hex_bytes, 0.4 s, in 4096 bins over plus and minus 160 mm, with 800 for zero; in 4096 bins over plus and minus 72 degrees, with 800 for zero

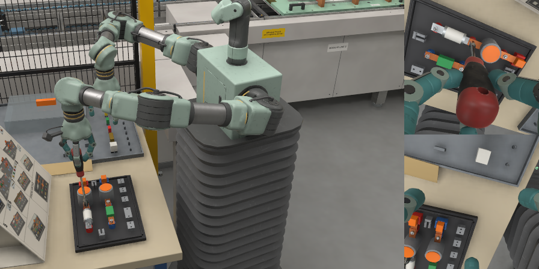R -314 947 1546, 0 100 0, 100 0 1, 103, tips 0 -60 146, 52 30 147, -51 30 147. L -355 931 1245, 0 100 -1, -92 0 38, 24, tips 0 27 146, 19 -7 147, -9 -10 144. Base. Camera 2027, 1 56 83, 100 -3 0

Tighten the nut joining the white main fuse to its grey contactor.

8008008008008008004538008008008008008008008008008027FB8047FA801D61EEE800800800800800800800800800800800800
